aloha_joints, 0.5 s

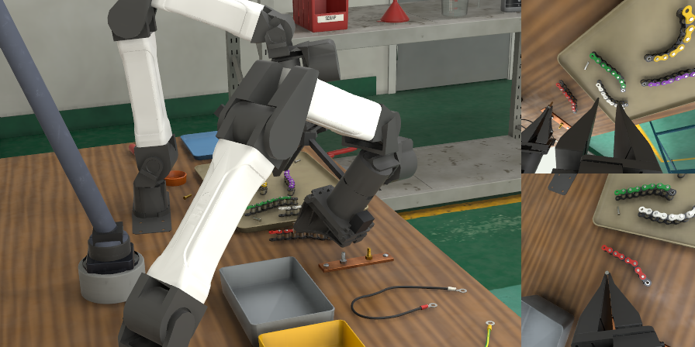R joints 41 45 72 69 57 91, 305 81 845, -42 36 -83, 77 63 -11, 3. L joints 13 -5 116 60 85 -19, 296 243 890, 13 -12 -98, 55 84 -3, 30. Camera 98 -1217 1422, 10 93 -35, 99 -12 -3
[0.233, -0.095, 2.024, 1.055, 1.482, -0.339, 0.40, 0.710, 0.780, 1.251, 1.208, 0.995, 1.596, 0.04]

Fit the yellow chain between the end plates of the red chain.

[-0.074, -0.099, 2.008, 1.208, 1.241, -0.934, 0.40, 0.762, 0.824, 1.288, 1.109, 0.968, 1.669, 0.00]
